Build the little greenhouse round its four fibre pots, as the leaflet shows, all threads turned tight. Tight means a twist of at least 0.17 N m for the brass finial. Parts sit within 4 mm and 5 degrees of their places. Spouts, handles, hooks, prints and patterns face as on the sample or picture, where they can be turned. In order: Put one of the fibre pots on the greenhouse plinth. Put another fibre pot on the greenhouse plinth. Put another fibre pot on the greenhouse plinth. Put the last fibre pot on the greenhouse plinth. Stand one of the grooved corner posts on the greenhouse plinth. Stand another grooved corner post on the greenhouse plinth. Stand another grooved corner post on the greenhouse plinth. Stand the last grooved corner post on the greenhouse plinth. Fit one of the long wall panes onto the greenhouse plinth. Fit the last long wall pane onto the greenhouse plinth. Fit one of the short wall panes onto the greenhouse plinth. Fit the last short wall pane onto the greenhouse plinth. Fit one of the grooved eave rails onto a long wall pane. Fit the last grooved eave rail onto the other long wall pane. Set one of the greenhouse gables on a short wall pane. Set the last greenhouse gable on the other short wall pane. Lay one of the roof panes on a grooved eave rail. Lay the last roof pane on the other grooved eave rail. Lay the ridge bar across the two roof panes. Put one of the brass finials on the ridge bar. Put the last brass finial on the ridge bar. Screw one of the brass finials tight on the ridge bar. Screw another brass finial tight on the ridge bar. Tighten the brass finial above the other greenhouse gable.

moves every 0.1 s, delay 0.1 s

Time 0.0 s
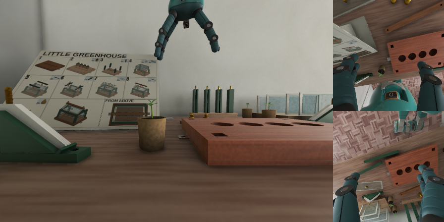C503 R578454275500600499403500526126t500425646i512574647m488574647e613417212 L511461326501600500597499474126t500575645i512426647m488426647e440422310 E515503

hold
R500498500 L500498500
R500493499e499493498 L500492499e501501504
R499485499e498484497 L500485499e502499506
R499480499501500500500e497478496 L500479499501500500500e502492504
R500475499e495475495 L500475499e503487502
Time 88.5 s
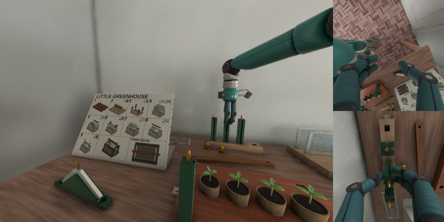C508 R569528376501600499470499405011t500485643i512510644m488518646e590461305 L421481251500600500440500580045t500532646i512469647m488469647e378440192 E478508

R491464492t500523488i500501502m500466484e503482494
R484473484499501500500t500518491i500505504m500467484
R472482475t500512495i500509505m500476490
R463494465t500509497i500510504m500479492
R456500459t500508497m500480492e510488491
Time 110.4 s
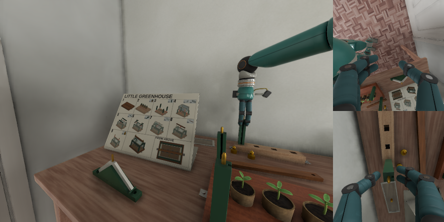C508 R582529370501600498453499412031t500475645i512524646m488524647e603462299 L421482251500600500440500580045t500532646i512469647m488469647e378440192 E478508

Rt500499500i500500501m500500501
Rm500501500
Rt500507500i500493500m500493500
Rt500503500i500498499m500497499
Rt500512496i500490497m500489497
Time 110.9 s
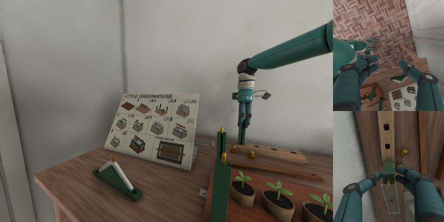C508 R582530370501600499453499412025t500479645i512521647m488521647e603462299 L421482251500600500440500580045t500532646i512469647m488469647e378440192 E478508

Rt500504500i500495500m500495500
Rt500498501i500497501m500501501
Rt500508497i500495498m500494498
Rt500521490i500486494m500485493
Rt500530483i500479490m500477489
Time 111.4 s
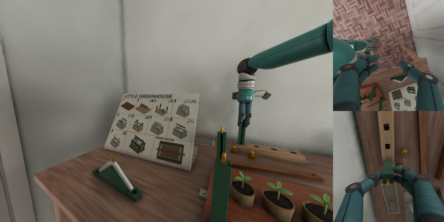C508 R582530370501600499453499412018t500482645i512517646m488517646e603462299 L421482251500600500440500580045t500532646i512469647m488469647e378440192 E478508

Rt500528485m500478491
Rt500528485i500478491m500478491
Rt500523489i500482493m500481493
Rt500519492i500485495m500484495
Ri500485494m500484494
R500498500
R500494500
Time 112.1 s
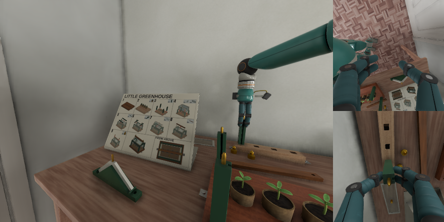C508 R582530370500600498453499412016t500483644i512517646m488517646e603462299 L421482251500600500440500580045t500532646i512469647m488469647e378440192 E478508

R500487500
R500479500
R498471496500502500500e501485496
R493464491500504500500
R485461482500508500500
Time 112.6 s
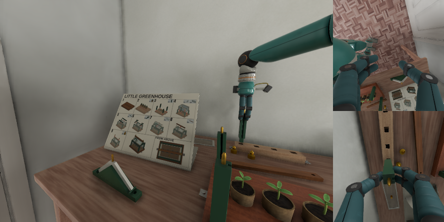C508 R582521369501600499452499412016t500483644i512517646m488517646e603458298 L421482251500600500440500580045t500532646i512469647m488469647e378440192 E478508

R478463472500514500500
R471467465500518500500
R467471459499520501500t500523489i500482493m500482493
R464473456499521501500t500525487i500480491m500479491e509486487
R464474456499521500500t500528485i500478490m500477490e504485490
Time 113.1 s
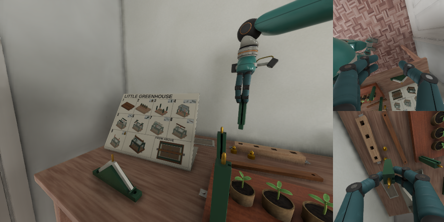C508 R569501353500600499431500428016t500483644i512517646m488517646e609449291 L421482251500600500440500580045t500532646i512469647m488469647e378440192 E478508

R465475458499521500500e501487493
R468477462499519501500e498488496
R474481469499515501500
R482487479499511501500
R490493488499506500500t500525487i500479491m500479491
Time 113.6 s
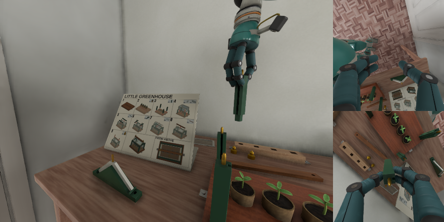C508 R551488331500600500409500458016t500484644i512517646m488517646e610442287 L421482251500600500440500580045t500532646i512469647m488469647e378440192 E478508

R496498495499502500500t500520491i500484494m500483494
R499500500t500519491m500484494
R500500501
hold
B498498499
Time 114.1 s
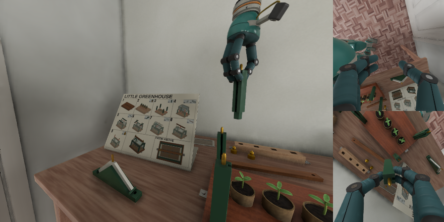C508 R549487329500600499408500462016t500484644i512517646m488517646e609441287 L421482251500600500440500580045t500532646i512469647m488469647e378440192 E478508

B493494495
B486487490
B479481485
B473475481
B468471477
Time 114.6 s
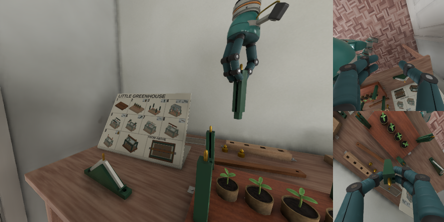C508 R549487329500600498408500461016t500484644i512517646m488517646e613441285 L421482251501600500440500580045t500532646i512469647m488469647e380440192 E478508

B465468475
B463467474
B463468474
B465470475
B469472477
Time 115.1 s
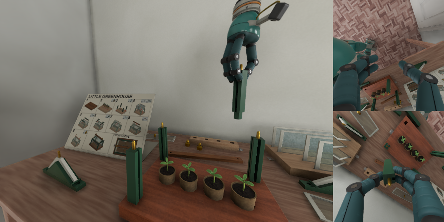C508 R549487329500600499408500461016t500484644i512517646m488517646e609441287 L421482251500600500440500580045t500532646i512469647m488469647e378440192 E478508

B474476481
B480481485
B486487490
B493494495
hold
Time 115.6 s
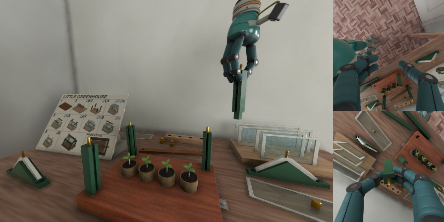C508 R549487329500600499408499461016t500484644i512517646m488517646e609441287 L421482251500600500440500580045t500532646i512469647m488469647e378440192 E478508

hold
hold
hold
hold
hold
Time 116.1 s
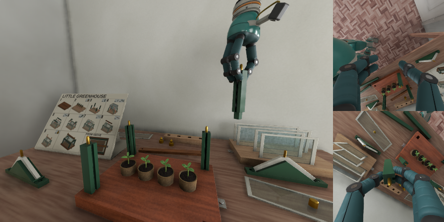C508 R549487329500600499408500461016t500484644i512517646m488517646e610441287 L421482251500600500440500580045t500532646i512469647m488469647e378440192 E478508

hold
R495504496500502500500
R491508490500505500500
R484514481500509500500
R477521474500513500500
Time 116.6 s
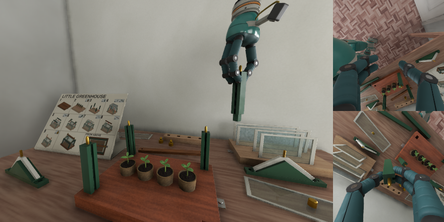C508 R547488326500600499406500465016t500484644i512517646m488517646e609442287 L421482251500600500440500580045t500532646i512469647m488469647e378440192 E478508

R471526468500516500500
R468529465500518500500t500520490i500482492
R467530463500519500500t500523489i500480491m500481493e483497511
R466531462499519500500t500526486i500478489m500478491
R467529463499519501500t500527485i500477489m500477490
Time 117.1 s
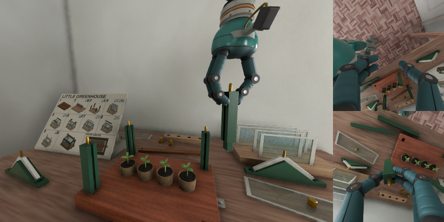C508 R530504307501600499400501498016t500484644i512517646m488517646e602441293 L421482251500600500440500580045t500532646i512469647m488469647e378440192 E478508

R468530465500519501500
R473528470500516500500
R479524476500512500500
R487518485500508501500t500525487i500479490m500479491e482500507
R494511493499504501500t500520491i500483493m500483494e491500503
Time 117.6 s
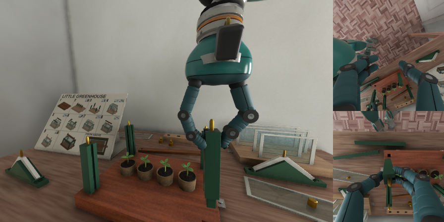C508 R516519290501600499403501526015t500484644i512517645m488517646e587442300 L421482251500600500440500580045t500532646i512469647m488469647e378440192 E478508

R498505497t500519491m500484494e497502502
Ri500484493m500485494
hold
hold
R501501500501500500500
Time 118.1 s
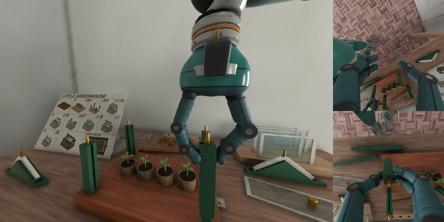C508 R515521289500600498404501528016t500484644i512517645m488517646e586442301 L421481251500600500440500580045t500532646i512469647m488469647e378440192 E478508

R502504499502501501500
R502506499502501502500
R502507499502501502500
R502508499
R501509499
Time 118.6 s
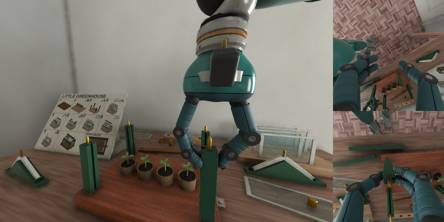C508 R516524288498600501404497529016t500484644i512517645m488517646e588444301 L421482251500600500440500580045t500532646i512469647m488469647e378440192 E478508

R500510500
R500512500t500520491i500482493m500483494
R501512500t500522489i500479491m500480492
R501510500t500525487i500477490m500478491
Rt500525486i500474487m500486494
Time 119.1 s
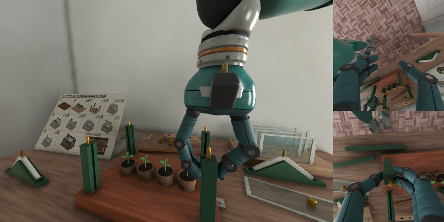C508 R516528288498600502404497530012t500485643i512518645m488512645e587446302 L421482251500600500440500580045t500532646i512469647m488469647e378440192 E478508

R500505500i500471486m500498500
Rt500523488i500470486m500500501
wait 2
R500506500
R500509500
R501511500i500469485
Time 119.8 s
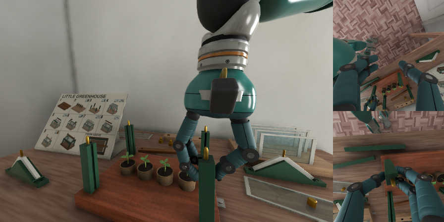C508 R516528288497600502405497530007t500488642i512520645m488505642e587446302 L421482251500600500440500580045t500532646i512469647m488469647e378440192 E478508

R501511500
R500506500t500520489i500466483
Rt500520490m500501501
hold
hold
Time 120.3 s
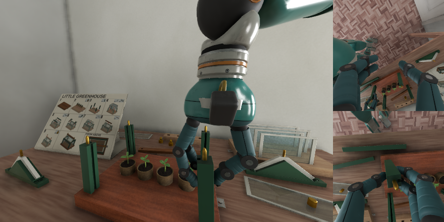C508 R516531288497600502405497530006t500489642i512521646m488505643e587447303 L421482251500600500440500580045t500532646i512469647m488469647e378440192 E478508

R500505500
R500506500
R500506500t500519490m500501500
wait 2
R501503500t500516493i500473488m500504502
R501501500t500511495i500480492
R500501500t500504498i500493498m500501500
R500501500t500499500i500500501m500498499
Rt500498500i500501500m500500499
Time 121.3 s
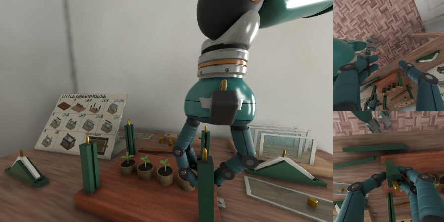C508 R516530288497600501405497530009t500489642i512523646m488508644e587447303 L421481251500600500440500580045t500532646i512469647m488469647e378440192 E478508

Rt500497500i500502500m500502499
Rt500496500i500503499m500504500
Rm500504500
Ri500501500
Ri500498500
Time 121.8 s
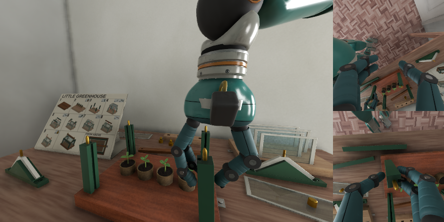C508 R516531288498600501404497529017t500484642i512526646m488511643e587447303 L421481251500600500440500580045t500532646i512469647m488469647e378440192 E478508

Ri500496500
R500501500t500496501i500499500m500508501
R499504500t500492502i500503500m500513502
R497509499499500499500t500490503m500514503
R495515498499500498500t500492502m500510502
R493519498499500498500
R494516499499500498500t500497501
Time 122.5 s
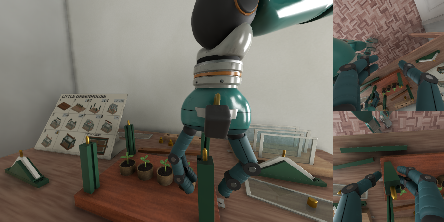C508 R515534288499600500404499529034t500474645i512527646m488525646e584450305 L421481251500600500440500580045t500532646i512469647m488469647e378440192 E478508

R496511499499500499500e490503503
R498505499m500501500
hold
R500501500
hold
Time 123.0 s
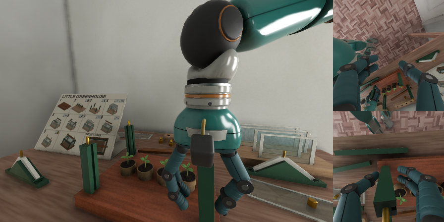C508 R513540287501600499404501529039t500471646i512527646m488527646e579452306 L421482251500600500440500580045t500532646i512469647m488469647e378440192 E478508

hold
R501501500
R502503500
R504506501499501500500
R506508502
R506508502
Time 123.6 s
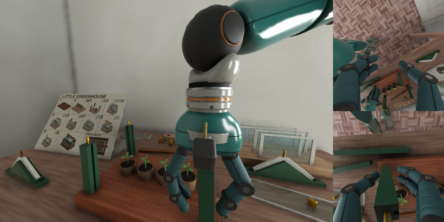C508 R514541288500600499405501530039t500471646i512527646m488527646e581453306 L421482251500600500440500580045t500532646i512469647m488469647e378440192 E478508

R505508501
R504507500
R502506500
hold
hold
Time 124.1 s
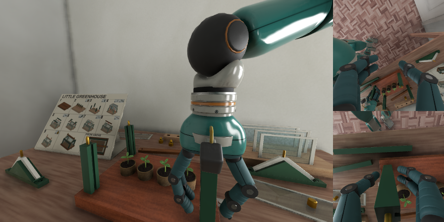C508 R515542288500600498405501530039t500471646i512527646m488527646e582453306 L421482251500600500440500580045t500532646i512469647m488469647e378440192 E478508

R502507500
R502509500
R501510500
R501510500
hold
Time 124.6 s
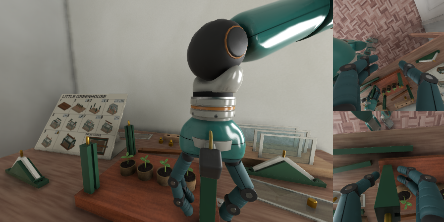C508 R515544288500600498405501530039t500471646i512527646m488527646e581454307 L421482251500600500440500580045t500532646i512469647m488469647e378440192 E478508

hold
R502504500
R502501500
R501498500500500500500
R500496500
R500496500
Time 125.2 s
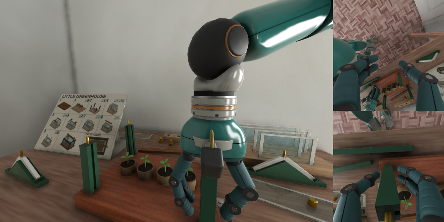C508 R516543288500600498405501530039t500471646i512527646m488527646e582454306 L421482251500600500440500580045t500532646i512469647m488469647e378440192 E478508

hold
hold
hold
R500495500
R500489499
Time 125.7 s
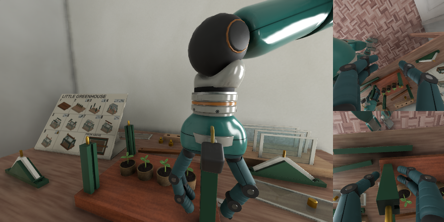C508 R516541288500600498405501530039t500471646i512527646m488527646e582453306 L421482251500600500440500580045t500532646i512469647m488469647e378440192 E478508

R500479499
R500470499
R500462500
R500459500e508478489
R498457501e507477489
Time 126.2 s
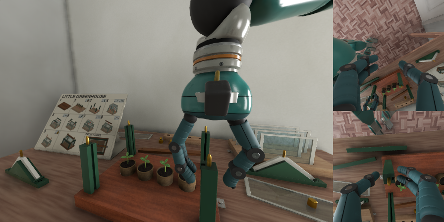C508 R516524288500600499405501530039t500471646i512527646m488527646e586444302 L421482251500600500440500580045t500532646i512469647m488469647e378440192 E478508

R496458503499499500500t500497500i500503501m500504501e504481490
R490465511499495500500
R482472521500491500500t500497500m500503500
R472486532500487500500
R464496541500484500500
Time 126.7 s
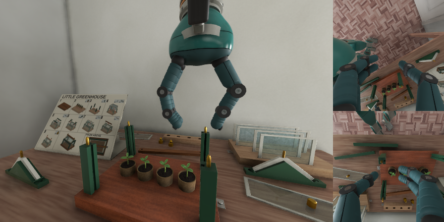C508 R507507297500600498402500518045t500468646i512530647m488530647e582439301 L421482251500600500440500580045t500532646i512469647m488469647e378440192 E478508

R461504545500482500500e461508513
R461506546501481500500
R460506546502481500500
R460506546501481501500
R460507547501481501500
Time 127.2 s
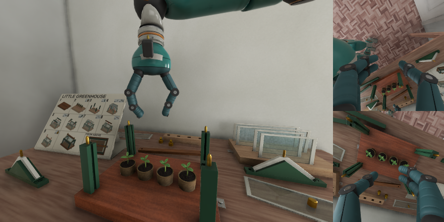C508 R488509319501600498401500486045t500468646i512530647m488531646e564444306 L421482251500600500440500580045t500532646i512469647m488469647e378440192 E478508

R460508547501481500500e447518499
R464509542502483500500e446517495
R469509535502485501500e450518491
R478509525501489501500e461516491
R487508516501493500500
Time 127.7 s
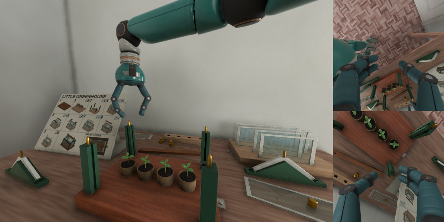C508 R468514341500600498410499456045t500468646i512530647m488531646e535455305 L421482251500600500440500580045t500532646i512469647m488469647e378440192 E478508

R494506509
hold
hold
hold
hold
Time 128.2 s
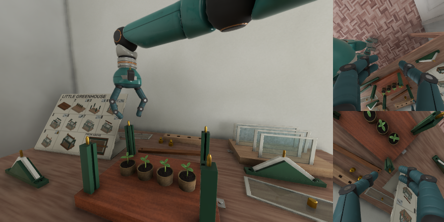C508 R466516344500600498412499452045t500468646i512530647m488531646e528458303 L421482251500600500440500580045t500532646i512469647m488469647e378440192 E478508

hold
R499500501
R499500501
hold
hold
R499504500
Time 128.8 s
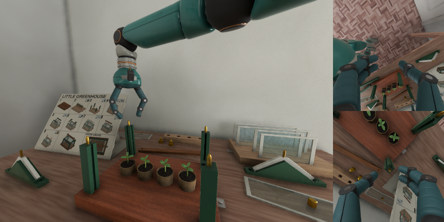C508 R466516344500600498412499452045t500468646i512530647m488531646e527458302 L421482251500600500440500580045t500532646i512469647m488469647e378440192 E478508

R498508501
R497514501
R498519501501499500500
R500523501
R502522502
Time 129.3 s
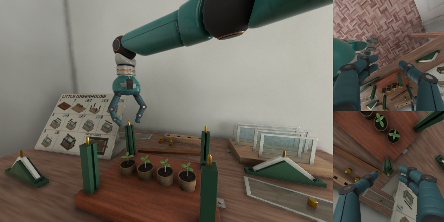C508 R465523344500600499413500452045t500468646i512530647m488531646e526461303 L421482251500600500440500580045t500532646i512469647m488469647e378440192 E478508

R504516502
R506508504
R508504504
R507502503
R506500502
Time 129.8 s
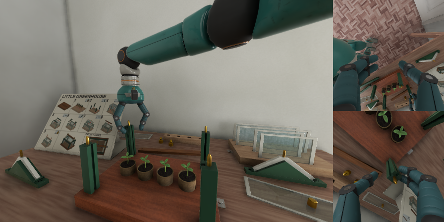C508 R468529346500600499413500452045t500468646i512530647m488531646e529465304 L421482251500600500440500580045t500532646i512469647m488469647e378440192 E478508

R505499502
R504500502
R502500501i500500499
hold
hold
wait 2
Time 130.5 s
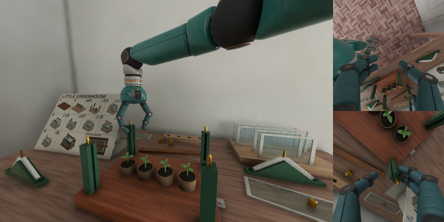C508 R469529347500600499413500452046t500468646i512531646m488531646e531465305 L421482251500600500440500580045t500532646i512469647m488469647e378440192 E478508

hold
R501500499
hold
Rm500500501
hold
R500499500
R500494500m500499500
R500488500
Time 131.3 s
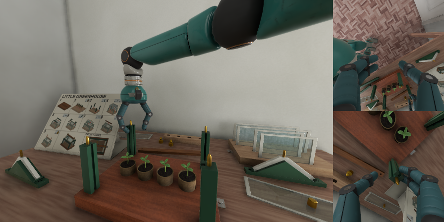C508 R470528347500600499413500452046t500468646i512531646m488532647e532464305 L421482251500600500440500580045t500532646i512469647m488469647e378440192 E478508

R500477500
R501467499500501500500t500504500i500497500m500495499e497481496
R504459497500502500500t500512500i500489500m500499499e502476496
R509459494500504500500t500512500e511476499
R520471487499510500500t500511500i500489500m500501500e530478505
